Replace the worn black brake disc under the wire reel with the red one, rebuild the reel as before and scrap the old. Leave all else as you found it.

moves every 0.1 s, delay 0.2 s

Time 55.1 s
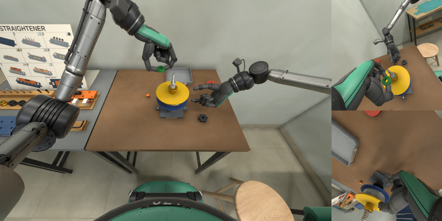C553 R531587338400507499507600500035t515512624i515581625m506544574r490540566l479539560e618533268 L491560337504598483404500473011t518472607i518436608m506456563r490458556l478458551e423564290 E500545

L470543499
L475553499
L475558500
L475560500
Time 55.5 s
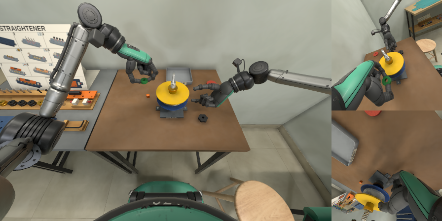C553 R531587338400507499507600500035t515512624i515581625m506544574r490540566l479539560e618533268 L477577336505598483404500473011t518472607i518436608m506456563r490458556l478458551e413572280 E500545

L476558500
L482553499
L488546499
L495534499
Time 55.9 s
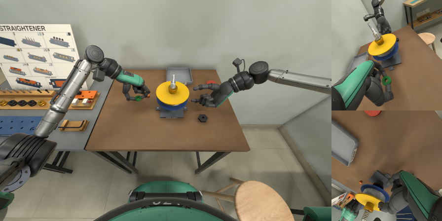C553 R531587338400507499507600500035t515512624i515581625m506544574r490540566l479539560e619533268 L468600336505598483404500473011t518472607i518436608m506456563r490458556l478458551e408579270 E500545

L498523500t499495497m500499500r500499500
L500514500
L500510500t499496498i501506498
L500505500t500499499i500502499m500501500r500501500
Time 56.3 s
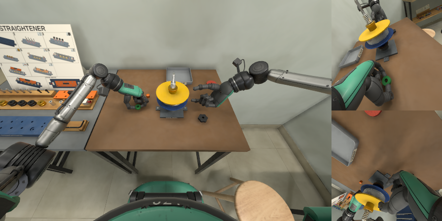C553 R531587338400507499507600500035t515512624i515581625m506544574r490540566l479539560e618533268 L467611336505598483404500473011t517472607i518436608m506455563r490457556l478458551e408582267 E500545

Lt501501500i500499500
Lt501502500
Lt500503500i500499500
Li500498500
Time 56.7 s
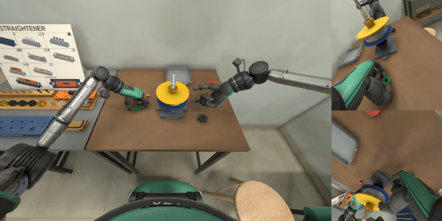C553 R531587338400507499507600500035t515512624i515581625m506544574r490540566l479539560e618533268 L467612337505598483404500473013t518473607i517435608m506456563r490458556l478458551e408582266 E500545

Lt499506500i499493500m500500502r500500501l500501501
Lt498508500i498489499m500501506r500501502l500501503
Li499490499r500501506l501503504
Lm500500506r500501504l501502505
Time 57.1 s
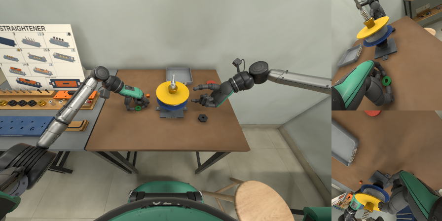C553 R531587338400507499507600500035t515512624i515581625m506544574r490540566l479539560e618533268 L467612336505598483404500473022t517480607i517428608m506456565r490458557l478459552e408582266 E500545

L500499500i500501500m500500506l501501503
L499493500r500500502
L498484500l500500502
L496471500t500498500r500500502
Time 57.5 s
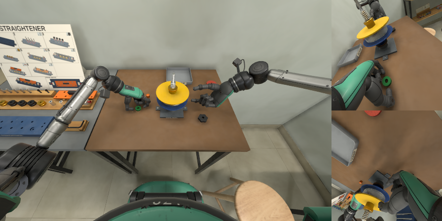C553 R531587338400507499507600500035t515512624i515581625m506544574r490540566l479539560e618533268 L467612336505598483404500473027t516483607i516425607m506457573r490459562l479461556e408582266 E500545

L494464500i500501500m500500501r500500502
L495467500r500500502l501500502
L497477500r500500502
L498488500
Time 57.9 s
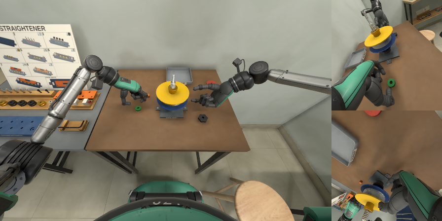C553 R531587338400507499507600500035t515512624i515581625m506544574r490540566l479539560e618533268 L465599336505599483404500473024t516481607i516426607m506457574r490459564l478461558e406578269 E500545

hold
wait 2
Lt501500501i500499503
Lt501504508i498493510
Lt503515515i498481516
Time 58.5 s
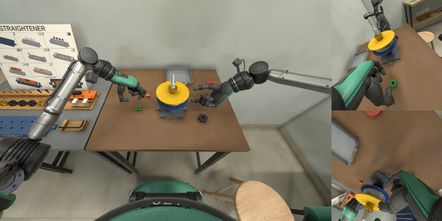C553 R531587338400507499507600500035t515512624i515581625m506544574r490540566l479539560e618533268 L464596336505598483404500473024t516481607i516426608m506457574r490459565l479461559e406577270 E500545

Lt499525515i499475513
L500499500t499526507i501482505
Lt498515501i501489499
Lt499507499
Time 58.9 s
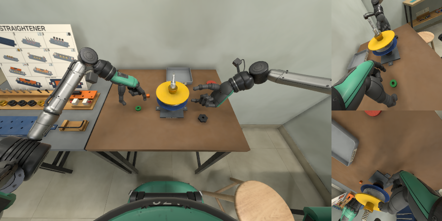C553 R531587338400507499507600500035t515512624i515581625m506544574r490540566l479539560e618533268 L464596336505598483404500473062t517505624i515399625m506457574r490459565l479461559e406577270 E500545

hold
Lt499501500
hold
L500499500499499500500t499495501i500511502
L501499500497496500500t500489501i500517502
L501497501492492500500t500486501i500516501
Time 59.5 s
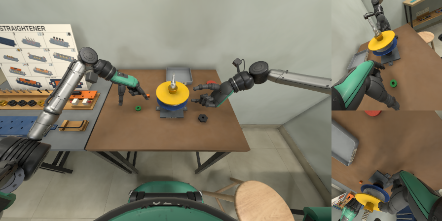C553 R531587338400507499507600500035t515512624i515581625m506544574r490540566l479539560e618533268 L464596336505598483404500473071t515512623i515394624m506457574r490459565l479461559e406577270 E500545

L502496502487486499500t500489501i500512500
L502494503481480499500i500504500
L502493503475474499500i500505500
L502492503472470499500t500498498
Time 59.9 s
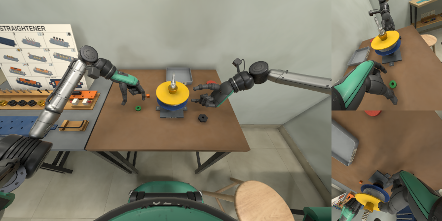C553 R531587338400507499507600500035t515512624i515581625m506544574r490540566l479539560e618533268 L465595337509595471409496460046t515497627i515415625m506457574r490459565l479461559e408577272 E500545

L503492503470468499500t500493499i500503500
L502493503470468499500t500501500i500502500
L501493502470468499500t500497500i500507500m500500499r500500499l500500499
L502493501470468499500t500496500i500501500m500499500r500501501l500499500
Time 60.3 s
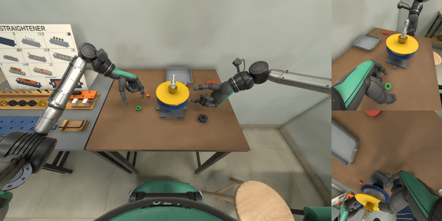C553 R531587338400507499507600500035t515512624i515581625m506544574r490540566l479539560e618533268 L467591337529577443432475431039t515492624i515418625m506457574r490459565l479461559e410577274 E500545

L502493500469467499500t500497500i500498500l500500501
L502493500469467498500t500497500l500500501
L501493499469468498500t500498500
L502492498469468499500
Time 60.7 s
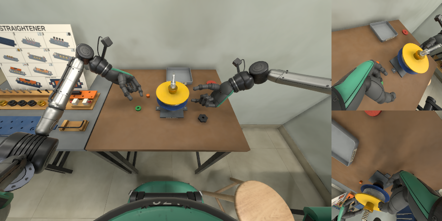C553 R531587338400507499507600500035t515512624i515581625m506544574r490540566l479539560e618533268 L468587337559549436465444425037t515490625i515419625m506456574r490460566l479461560e410578272 E500545

L502492498469468499500m500501500
L503492497470468499500
L503492496470468499500
L503492496471469499500
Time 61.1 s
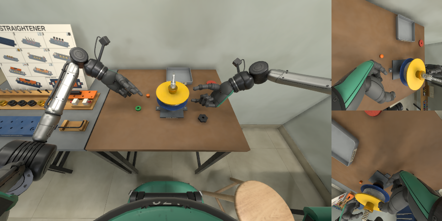C553 R531587338400507499507600500035t515512624i515581625m506544574r490540566l479539560e618533268 L470583337585523453493416447036t515488625i515419625m506456574r490460566l479461560e408582267 E500545

L503492497473472498500
L504495497478477498500
L508499497482482499500
L514507498487487500500
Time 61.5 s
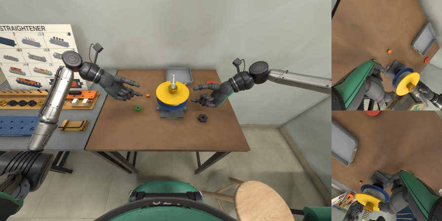C553 R531587338400507499507600500035t515512624i515581625m506544574r490540566l479539560e618533268 L472580337599509486507402483035t515488625i515419625m506457574r490460566l479461560e408584262 E500545

L521515499493493500500
L522518500497497500500
L519516500
L512510500
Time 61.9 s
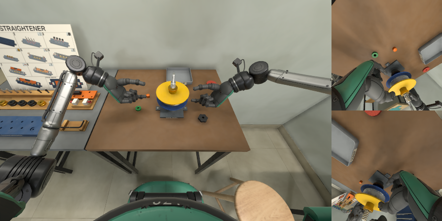C553 R531587338400507499507600500035t515512624i515581625m506544574r490540566l479539560e618533268 L479583337600507501507400500035t515488625i515419625m506457574r490460566l479461560e411587261 E500545

hold
hold
hold
R494500500 L506500500
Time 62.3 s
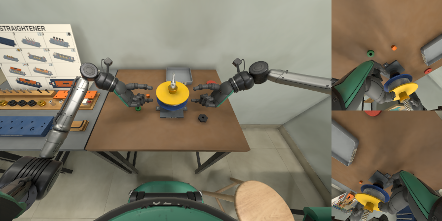C553 R531587338400507499507600500035t515512624i515581625m506544574r490540566l479539560e618533268 L483587337600507501507400500035t515488625i515419625m506457574r490460566l479461560e412588260 E500545

R487500500 L513500500
R480500500 L519500500
R478500500 L521500500
R479500500 L520500500
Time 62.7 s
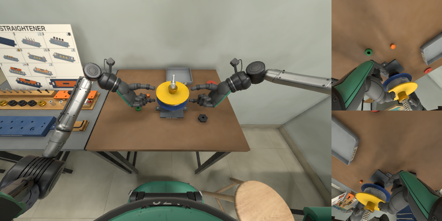C553 R526588338400507499507600500035t515512624i515581625m506544574r490540566l479539560e617534270 L487587337600507501507400500035t515488625i515419625m506457574r490460566l479461560e414589261 E500545

R484499500 L517500500
R491499500 L510500500
hold
R499500500
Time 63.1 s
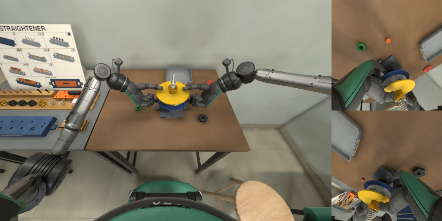C553 R519588338400507499507600500035t515512624i515581625m506544574r490540566l479539560e615534273 L494587337600507501507400500035t515488625i515419625m506457574r490460566l479461560e417589263 E500545

Rt500503500i500497500 Lt500498500i500503500
Rt500509500i500492500 Lt500492500i500508500
Rt500503500i500498500
Rt500507499i500494499m500500498r500500498l500500499 Lt500495499m500500499r500499499l500500499
Rt500503500i500496500m501500500r499500500l499500500 Lt500499500i500502500m500499500
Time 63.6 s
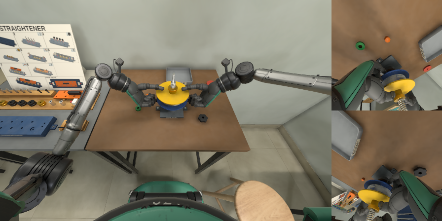C553 R519588338400507499507600500027t515518624i515576625m506544574r490540566l479539560e615534273 L494587337600507501507400500028t515484625i515424626m506457574r490460566l479461560e417589263 E500545

Rt500503500i500496500m500500501r500500501 Lt500496500i500504500
Rt500499500i500501500m500500501r500500501 Lr500500501l501500500
Rt500504499i500497499m500500499r500500499l501500499 Lt500498500
Rt501509499i501492499m500500497r500500497l501501497 Lt501495499i501507499m500500499r500500499l500500499
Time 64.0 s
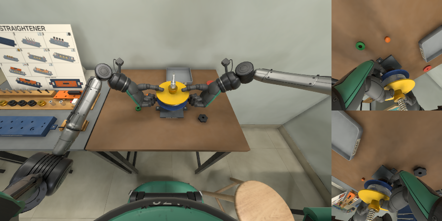C553 R519588338400507499507600500023t515520624i515573625m506544574r490540566l478539560e615534273 L494587337600507501507400500023t515480625i515428626m506456574r490459565l478461559e417589263 E500545

Rt501511498i501490498m500500497r500500497 Lt501490498i501511498m500500497r500500497l500500497
Rt501511498i501490498m500500497r500500497l501500497 Lt500489497i501511497m500500497l501500497
Rt501512498i501490498m500500497r500500497l501500498 Lt500498500i500501500m500500501r500500501l500500502
Rm500500497r500500497l501500498 Lt500498500l500500502
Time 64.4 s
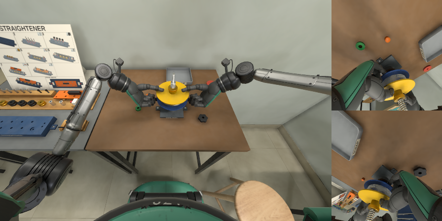C553 R519588338400507499507600500021t515521624i515571625m506544571r490540563l479540557e615534273 L494587337600507501507400500021t515479624i515429625m506456572r490460564l479461557e417590263 E500545

Rm500500497r500500497l500500498 Lt500497500i500501500r500500502
Rm500500497r500501497l500500498 Lt500496500m500500501l500500501
Rm500500497r500501497l500500498 Lt500495500i500503499
Rm500500497l500501498
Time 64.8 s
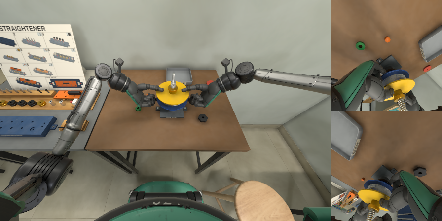C553 R519588338400507499507600500021t515521624i515571625m506544567r490540559l479540554e615534273 L494587337600507501507400500022t515479625i515428626m506456574r490460566l479461559e417589263 E500545

Rm500500497r500501498 Lt500495499
Rm500501498l500501499 Lt500494499i500504499
Rr500501499l500501499 Li500504500
Rm500501499r499501499l500501499 Lt500494499
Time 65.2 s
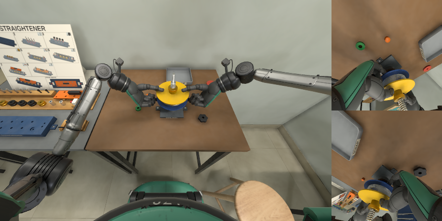C553 R519588338400507499507600500021t515521624i515571625m506545563r490542556l478541551e615534273 L494587337600507501507400500021t515479625i515428626m506456574r490460566l478461560e417589263 E500545

Rr499502499 Li500505500
Lt500493499
hold
hold
Lt501492499i501506499
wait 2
Lt500491498i500506498
hold
Li501507498
Lt501490499
Li501507499
Rt500511498 Lt501490498
hold
Lt501490498i501508499
hold
Lt501489498i501509499
hold
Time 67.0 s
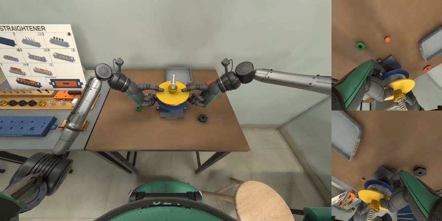C553 R519588338400507499507600500021t515521624i515571625m506545562r490543556l478542551e615534273 L494587337600507501507400500020t515478625i515429626m506456574r490460566l478461560e417590263 E500545

hold
Rt501511498
Lt500488498
Li500509498
Li500510498
hold
Lt501487497i501510498
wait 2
Lt501487497
hold
R500499500 L500499500t501486497i502511497
R500496500 L500496500
R500491500e501493499 L500490500
R500481500 L500481500
R500471500500500500500t500507499 L500471500
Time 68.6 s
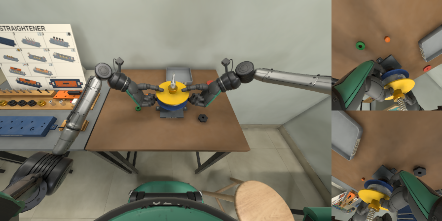C553 R519587338400507499507600500020t515524624i515573625m506545562r490543556l478542551e615533273 L494586337600508501508400501019t515475624i515426625m506456574r490460566l478461560e417589264 E500545

R500465499t500505499 L500466499t502491498i502517497
R500464499 L500464499t502492498i502519497
R500465499t501505499 L500464499t502493499i502520497
R500465500 L500464500i502521497
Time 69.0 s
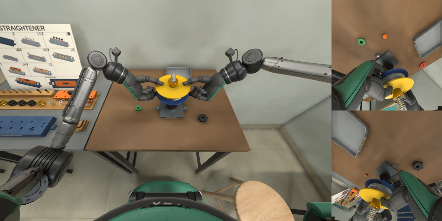C553 R519575338400507499507600500020t515525624i515575625m506545562r490543556l478542551e616529271 L494574337600508501508400500018t515473624i515424625m506456574r490460566l478461560e417586268 E500545

R500465499e501488497 L500464500t502494499i503521496
R500464499e500488498 L500464499t501494499i503522496
R500464499e500489498 L500464499i503522495
R500465500e500489498 L501465499500500499500t501494499i503523495
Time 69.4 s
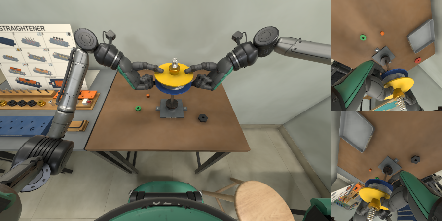C553 R519561338400507499507600500020t515525624i515575625m506545562r490543556l478542551e617524270 L494561337600508501508400500018t516475624i515426626m506456574r490460566l478461560e418581275 E500545

R500467500t500505499 L501466499t501494498i503522494e496481515
R499470499 L500469499t500494498i502523494e490478513
R499477498 L499476499i502522494e492483510
R499485499 L499484499
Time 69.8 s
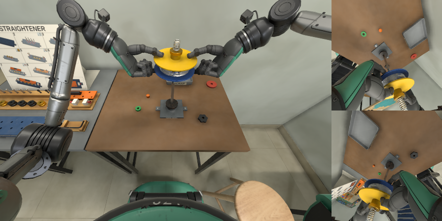C553 R519548338400507499507600500020t515525624i515575625m506545562r490543556l478542551e616520269 L494548337600508501508400500020t516477624i515428626m506456574r490460566l478461560e417574281 E500545

R500492499 L500492499i503521494
hold
Lt500491499i503521494
hold
